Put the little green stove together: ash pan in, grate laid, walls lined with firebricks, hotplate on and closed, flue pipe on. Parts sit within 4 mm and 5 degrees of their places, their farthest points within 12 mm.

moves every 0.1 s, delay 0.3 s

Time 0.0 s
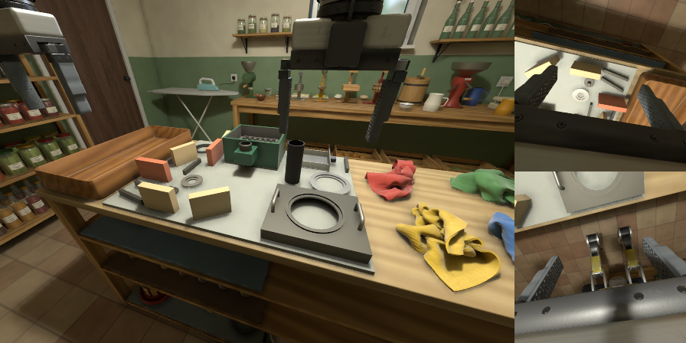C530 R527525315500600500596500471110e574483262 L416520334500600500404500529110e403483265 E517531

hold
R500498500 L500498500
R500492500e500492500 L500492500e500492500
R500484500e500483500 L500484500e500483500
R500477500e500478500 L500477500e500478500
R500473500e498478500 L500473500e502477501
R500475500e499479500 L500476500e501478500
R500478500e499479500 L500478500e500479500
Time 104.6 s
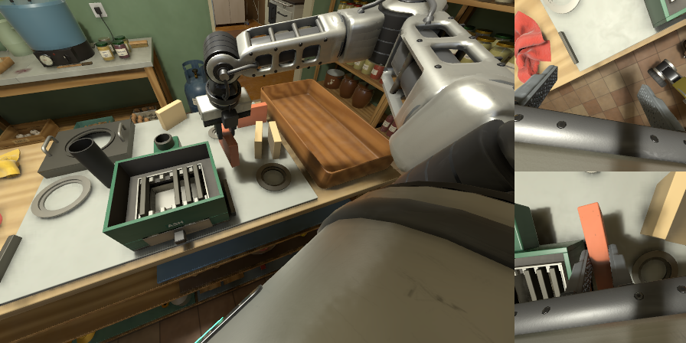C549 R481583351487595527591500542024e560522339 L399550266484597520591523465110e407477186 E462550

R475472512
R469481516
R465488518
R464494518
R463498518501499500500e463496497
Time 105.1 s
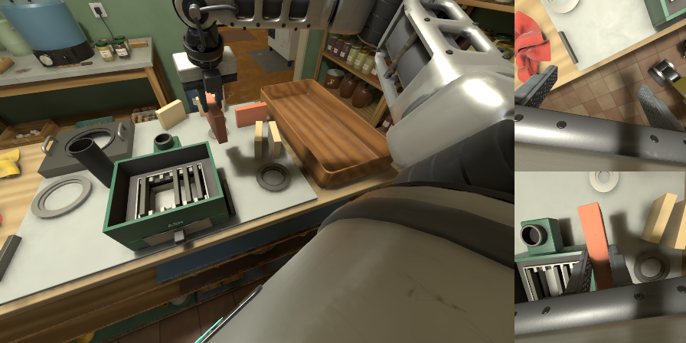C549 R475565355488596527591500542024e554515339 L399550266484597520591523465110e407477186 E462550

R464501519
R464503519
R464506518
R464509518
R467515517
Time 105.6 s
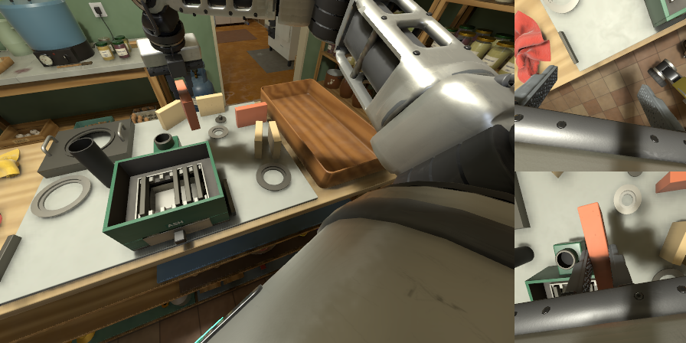C549 R456562365488596527591500542024e534513339 L399550266484597520591523465110e407477186 E462550

R470521516
R477529512
R485535508
R493538505
R499540502
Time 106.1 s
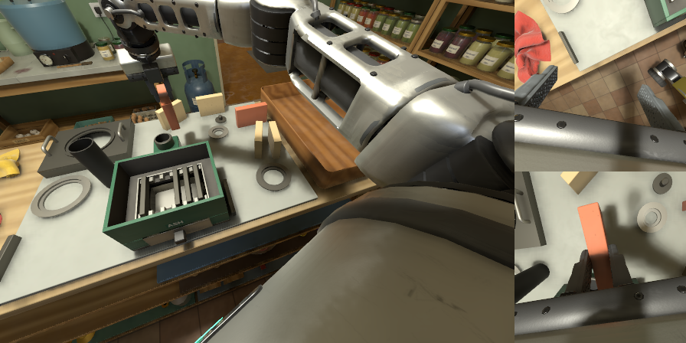C549 R436570374488596527591500542024e511519333 L399550266484597520591523465110e407477186 E462550

R501548497
R502551494
R502545491
R502537491
R502523492
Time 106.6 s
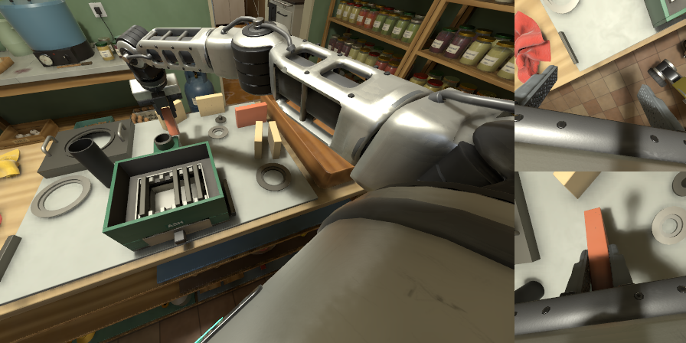C549 R433588378486595528591501541024e505529330 L399550266484597520591522465110e407477185 E462550

R501513493
hold
hold
R501508495
R501505497
R501501499
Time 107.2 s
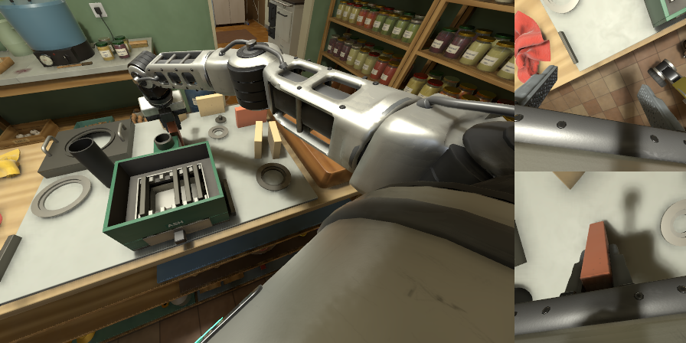C549 R433598378487595528591500542024e503535329 L399550266484597520591522465110e407477186 E462550

R501499501500501500500
R501498501
hold
hold
hold
R499492504
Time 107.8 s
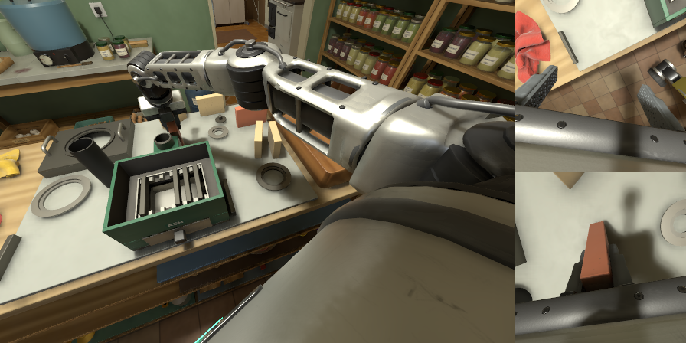C549 R433598378487595528591500542024e503535328 L399550266484597520591522465110e407477186 E462550

R499488507499500500500
R505488507497503500500
R513492505494506499500
R525495504490510499500
R533498500487514499500
R536502496486516497500
